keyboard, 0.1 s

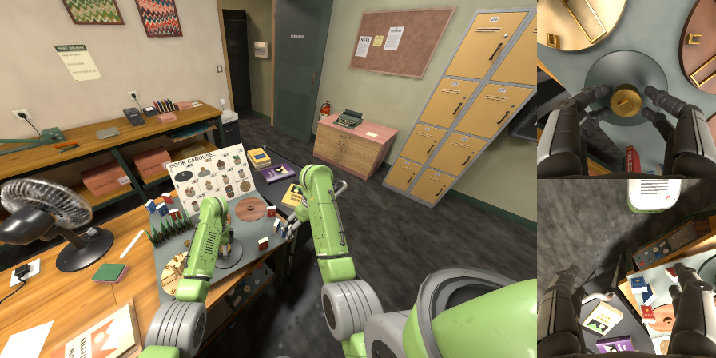R 137 584 396, 0 100 0, -97 0 -24, 126, tips 18 -74 147, 18 74 147, -18 74 147, -18 -74 147. L -184 713 392, -1 100 0, 0 0 100, 49, tips 18 33 146, 18 -32 147, -18 -32 147, -18 32 147. Base. Head -14 40. Camera 793, 0 64 76, 100 0 0

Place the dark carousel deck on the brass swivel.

L> r8 z5
